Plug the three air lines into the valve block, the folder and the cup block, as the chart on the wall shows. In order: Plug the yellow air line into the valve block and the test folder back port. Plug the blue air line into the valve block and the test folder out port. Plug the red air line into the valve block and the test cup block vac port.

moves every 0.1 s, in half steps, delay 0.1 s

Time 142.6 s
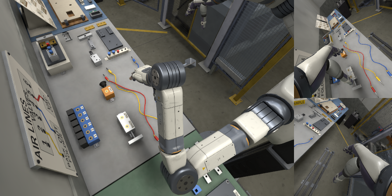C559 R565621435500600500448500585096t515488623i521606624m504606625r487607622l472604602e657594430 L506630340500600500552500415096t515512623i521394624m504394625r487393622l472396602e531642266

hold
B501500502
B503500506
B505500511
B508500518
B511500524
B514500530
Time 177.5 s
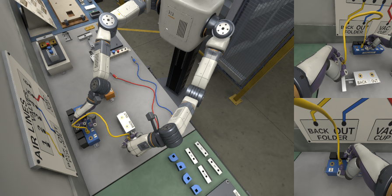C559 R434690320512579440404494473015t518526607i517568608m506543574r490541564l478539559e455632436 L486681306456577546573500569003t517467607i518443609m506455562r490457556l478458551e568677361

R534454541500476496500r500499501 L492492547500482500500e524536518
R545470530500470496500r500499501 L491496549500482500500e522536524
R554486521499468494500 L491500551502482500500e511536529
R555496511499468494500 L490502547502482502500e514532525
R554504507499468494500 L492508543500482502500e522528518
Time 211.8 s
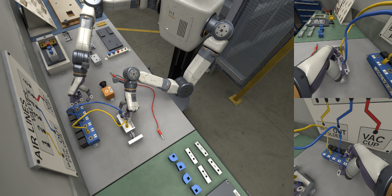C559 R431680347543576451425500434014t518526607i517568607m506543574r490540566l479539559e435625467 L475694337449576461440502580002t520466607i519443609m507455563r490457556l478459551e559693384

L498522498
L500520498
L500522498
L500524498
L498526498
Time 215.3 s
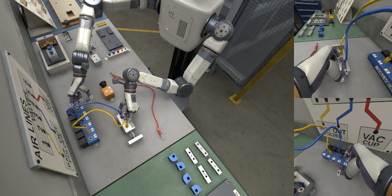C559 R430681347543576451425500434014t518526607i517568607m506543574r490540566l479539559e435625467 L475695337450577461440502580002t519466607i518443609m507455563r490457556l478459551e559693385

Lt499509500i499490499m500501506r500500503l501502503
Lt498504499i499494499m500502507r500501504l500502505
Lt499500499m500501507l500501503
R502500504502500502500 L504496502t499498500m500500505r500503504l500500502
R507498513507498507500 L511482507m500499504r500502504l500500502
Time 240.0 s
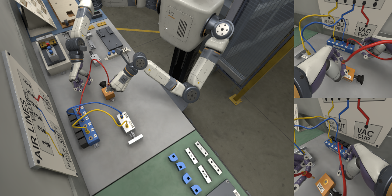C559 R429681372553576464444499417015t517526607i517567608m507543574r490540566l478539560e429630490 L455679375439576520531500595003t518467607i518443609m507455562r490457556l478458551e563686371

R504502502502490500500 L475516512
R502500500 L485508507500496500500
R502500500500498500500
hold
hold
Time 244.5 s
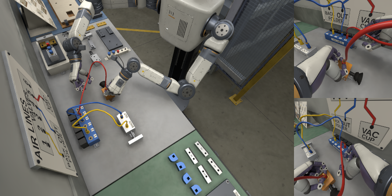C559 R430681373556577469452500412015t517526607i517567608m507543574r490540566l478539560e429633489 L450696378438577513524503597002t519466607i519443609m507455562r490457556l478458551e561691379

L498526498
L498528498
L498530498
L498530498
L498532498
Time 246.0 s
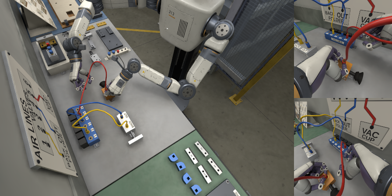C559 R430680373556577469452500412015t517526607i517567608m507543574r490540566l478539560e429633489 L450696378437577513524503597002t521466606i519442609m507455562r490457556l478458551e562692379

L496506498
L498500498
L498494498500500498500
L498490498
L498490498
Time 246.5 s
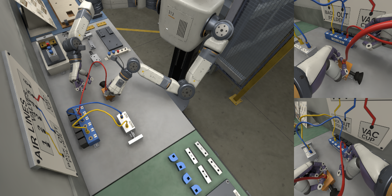C559 R430681373556577469452500412015t517526607i517567608m507543574r490540566l478539560e429633489 L450696378439578513524502597002t520466606i518443609m507455562r490457556l478458551e561691380

hold
hold
L500500500500500500500
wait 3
Lt501485491i503515490
Lt500497499i500503499
Lt500502500i500498500
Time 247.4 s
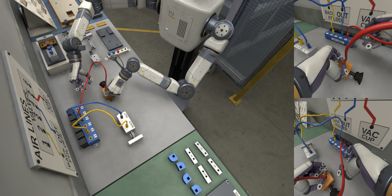C559 R430681373556577469452500412015t517526607i517567608m507543574r490540566l478539560e429633489 L450696378439578513524502597002t519466607i518443609m507455562r490457556l478458551e561691380

Lt500504501i500496500
Lt500507500i499490499m500501502r500501501l500501501
Lt499509500i499490499m500501506r500501502l500500503
Lt499504499i499494499r500502506l500501504
Lt499500499m500500506r500501504l501502506
R498500502 L504494498m500500506r500501507
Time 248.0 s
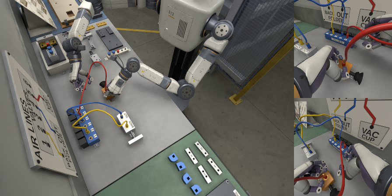C559 R430681373556577469452500412015t517526607i517567608m507543574r490540566l478539560e429633489 L450696378439578513524502597016t518475607i517432609m507456566r490458558l478458553e561691380

R491500507 L514478495r500501505l500500502
R484502517 L527462490r500501503l500500502
R480502524 L540452482m500500501r500500501
R475502528 L550450477i500501499
R473500532 L563448470l501501501e536492463
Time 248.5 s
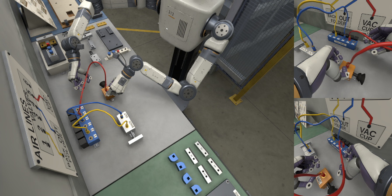C559 R427681376556577469452500412015t517526607i517567608m507543574r490540566l478539560e429634492 L455689376439578513524502597015t518474606i517432608m507456573r490460565l478460559e563690377

R471500535 L568448464e543484452
R472500540 L572450462500500500500e549478450
R472498544e503520536 L574452465e553474451
R471494550e506538541 L577456469e557476453
R470492560e508544549 L576462479e553484465
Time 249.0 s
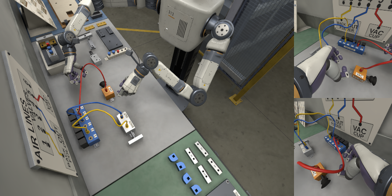C559 R420681385556577469452500412015t517526607i517567608m507543574r490540566l478539560e429636500 L473676367439578513523502597014t518474606i517433607m507456574r490460566l479461560e574686366

R471484574e513542557 L571470495e546494480
R474478580e514534562 L557480511e533500491
R483474573e513520555 L534492521e516504499
R492476560e510506547 L516500522e504504502
R498480540 L505502514
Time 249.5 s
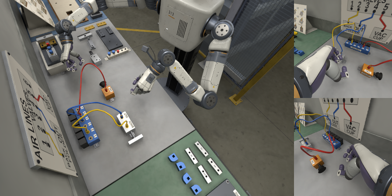C559 R413676404556577469452500412015t517526607i517567608m507543574r490540566l478539560e432645514 L489669366439578513523502597014t518474606i517433607m507456574r490460566l479461560e585685361

R502486524
R501494510
hold
R500500500
hold
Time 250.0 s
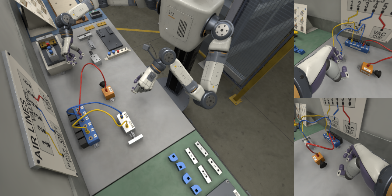C559 R413673410556577469452500412015t517526607i517567608m507543574r490540566l478539560e433645519 L490669368439578513523502597014t518474606i517433607m507456574r490460566l479461560e585685361

hold
hold
hold
hold
hold
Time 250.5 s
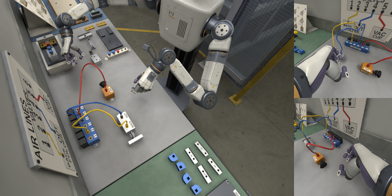C559 R413673410556577469452500412015t517526607i517567608m507543574r490540566l478539560e433645519 L489669368439578513524502597014t518474606i517433607m507456574r490460566l479461560e585685361

hold
hold
hold
hold
hold
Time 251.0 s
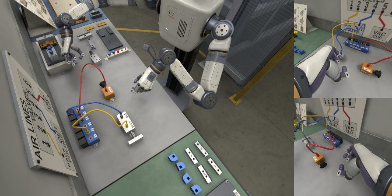C559 R413673410556577469452500412015t517526607i517567608m507543574r490540566l478539560e433645519 L489669368439578513524502597014t518474606i517433607m507456574r490460566l479461560e585685361

done
